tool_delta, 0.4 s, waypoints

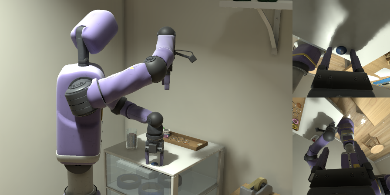R 73 343 1476, 0 100 0, 8 0 -100, 68. L 37 683 1546, 0 100 0, 97 0 -24, 48. Camera 696, 0 26 97, 100 0 0

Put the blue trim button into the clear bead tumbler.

R500500500500500500500 L500500500500500500475
